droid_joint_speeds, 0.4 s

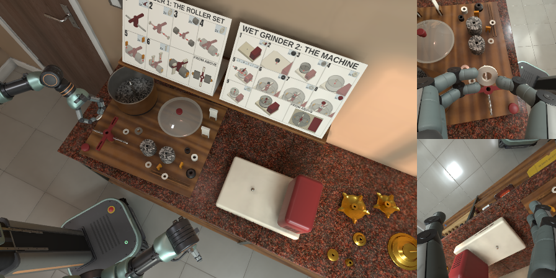R joints 25 20 89 20 -114 -90, 526 -356 301, 0 0 -100, 0 100 0, 126, tips 0 -75 146, 12 74 147, -12 74 147. L joints -9 42 109 71 -72 35, 438 280 268, 26 -54 -80, -90 -44 0, 22, tips 0 22 130, 12 -19 131, -12 -16 130. Torso joints 903. Base. Camera 568 -419 1300, 20 32 -92, 85 -52 0

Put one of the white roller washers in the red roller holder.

[0.00, 0.00, 0.01, 0.00, -0.02, 0.00, 0.00, 0.000, 0.000, 0.000, 0.000, 0.000, 0.000, 0.000, 0.000, 0.000, 0.00, 0.02, 0.01, 0.02, 0.01, 0.01, 0.94, 0.000, 0.000, 0.000, 0.000, 0.000, 0.000, 0.000, 0.000, 0.000, -0.014, 0.000, 0.000, 0.000]
